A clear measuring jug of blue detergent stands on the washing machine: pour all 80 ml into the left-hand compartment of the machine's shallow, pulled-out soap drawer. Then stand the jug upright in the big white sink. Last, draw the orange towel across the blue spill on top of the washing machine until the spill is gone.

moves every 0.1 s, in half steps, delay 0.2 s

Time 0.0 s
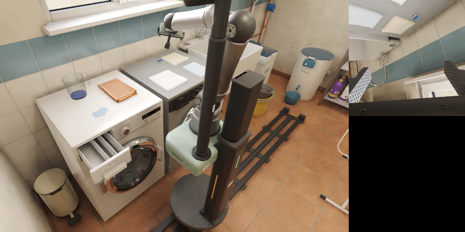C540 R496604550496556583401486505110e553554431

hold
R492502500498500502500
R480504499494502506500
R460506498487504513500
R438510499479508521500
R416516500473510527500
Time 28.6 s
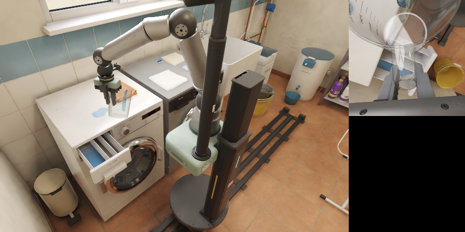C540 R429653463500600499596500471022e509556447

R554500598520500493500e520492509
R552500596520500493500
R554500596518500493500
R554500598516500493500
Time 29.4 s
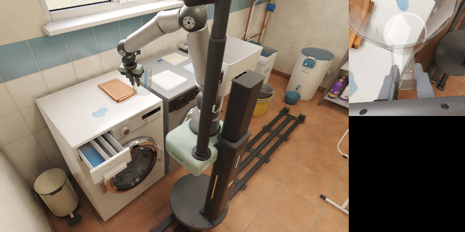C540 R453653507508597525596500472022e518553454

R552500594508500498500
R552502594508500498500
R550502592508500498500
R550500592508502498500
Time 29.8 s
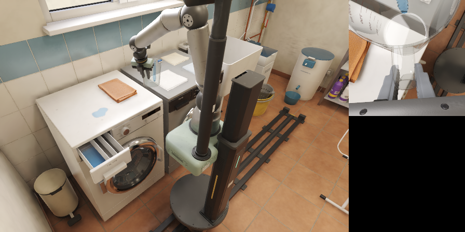C540 R464654528509595530596500472022e518553458

R550500594508502498500
R552502594508500498500
R552500592508500498500
R550500592508500498500e467514527
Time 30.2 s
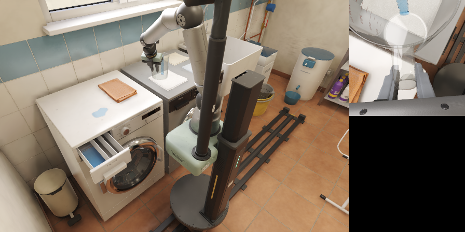C540 R476654549511593535596500472022e513554463

R552500594508500498500
R550500592508500498500
R548500586508500498500
R539500572508500498500
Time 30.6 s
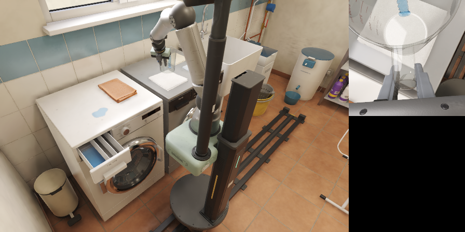C540 R488655569512591539596500472022e507558472

R526500551
R515500529504500500500
R507498512
R500498502
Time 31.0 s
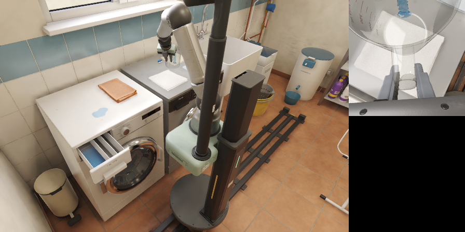C540 R494655581513590542596500472022e505560478

hold
hold
hold
B500497500
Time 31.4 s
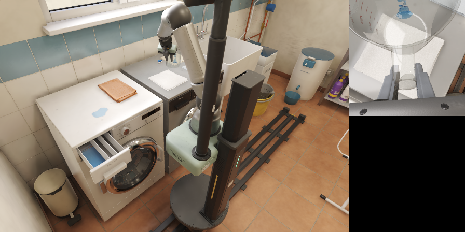C540 R494655582513589543596500472022e505560479

B500490500
R502500500502500500500 B500483500
B500476500
B500470500
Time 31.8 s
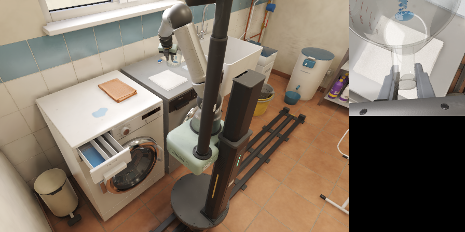C540 R496655584513589543596500472022e506560480

B500464500
B500458499
B500453499
B500448500
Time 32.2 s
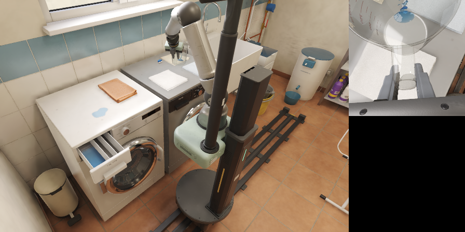C540 R509655595513589543596500472022e519560492

B500444500
B500440500
B500437499
B500434499
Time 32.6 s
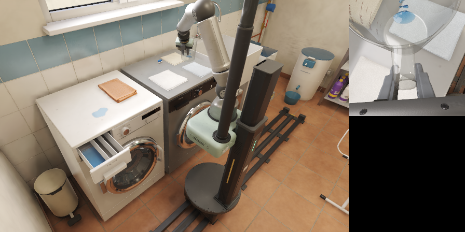C540 R524655610513589543596500472022e533560504

B500432500
B500430500
B500429499
B501430499
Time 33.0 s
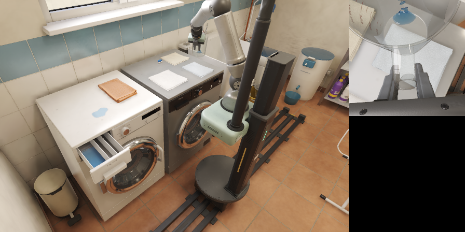C540 R549655633513589543596500471022e560560530

B501431500
B500432500
B500433499
B500436499
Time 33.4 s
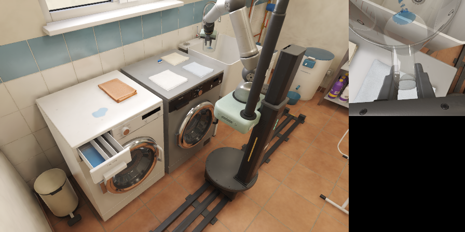C540 R572655655513589543596500471022e582560552

B500439500
R500498500 B501443500
B501447500
B500452500
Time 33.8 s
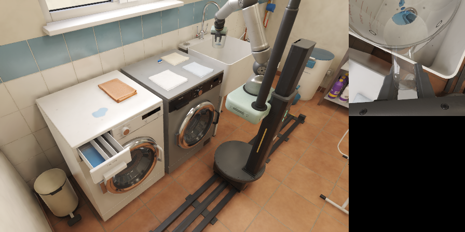C540 R593655674513589543596500471022e603560571

B500457500
B500463499
B500469499
B500476500
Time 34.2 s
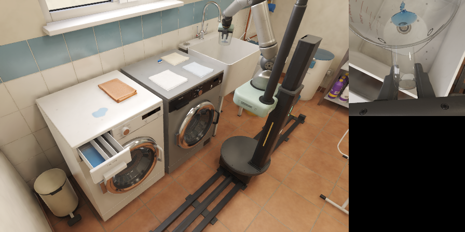C540 R607655688513589543596500471022e617560584

B500482500
B500489500
B500495500
hold
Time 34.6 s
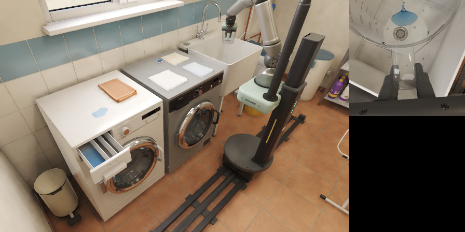C540 R613655693513589543596500471022e622560590

hold
hold
hold
R506504510
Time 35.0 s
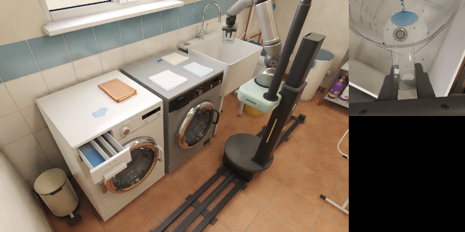C540 R613655694513589543596500471022e623560590

R515510523
R528518547
R539526564
R545532578
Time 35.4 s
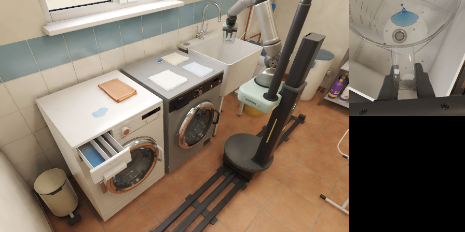C540 R617657699513589543596500471022e622562595

R550536582
R549542580
R547550578
R543560572
